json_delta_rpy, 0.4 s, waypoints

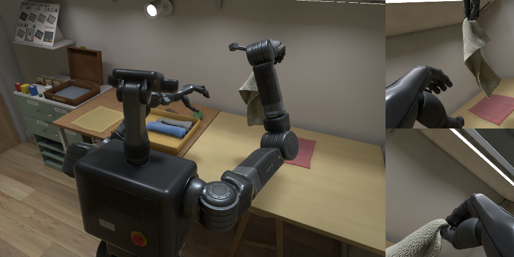R 646 -207 1268, 62 -1 -78, 78 -12 62, 0, tips 16 39 124, 20 55 127, 4 45 123, -12 47 121, -28 49 109. L 565 36 1075, 41 -62 -67, -63 35 -70, 60, tips 15 -9 124, 21 -84 125, 4 -84 125, -12 -85 121, -28 -87 110. Base. Camera -392 -356 1602, 77 35 -54, 41 -91 -1

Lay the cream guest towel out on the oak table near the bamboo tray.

{"right": {"position": {"x": 0.2, "y": -0.5, "z": 54.0}, "rotation": {"roll": 0.0, "pitch": -0.1, "yaw": 0.0}, "thumb": {"thumb_x": 0.6, "thumb_y": 17.8, "thumb_z": -7.2}, "index": {"index_x": -0.5, "index_y": -16.4, "index_z": -6.0}, "middle": {"middle_x": 0.5, "middle_y": 0.1, "middle_z": -0.6}, "ring": {"ring_x": 0.0, "ring_y": 0.3, "ring_z": 0.4}, "little": {"little_x": 0.0, "little_y": 0.7, "little_z": 0.0}}, "left": {"position": {"x": 64.3, "y": -39.9, "z": -24.2}, "rotation": {"roll": -11.5, "pitch": 19.7, "yaw": -9.9}, "thumb": {"thumb_x": 0.1, "thumb_y": 0.3, "thumb_z": 0.0}, "index": {"index_x": 0.1, "index_y": 0.0, "index_z": 0.0}, "middle": {"middle_x": 0.0, "middle_y": 0.2, "middle_z": 0.0}, "ring": {"ring_x": 0.0, "ring_y": 0.2, "ring_z": 0.0}, "little": {"little_x": 0.0, "little_y": 0.2, "little_z": 0.0}}, "base": {"forward": 0.1, "left": -0.3, "turn_left": 0.0}}
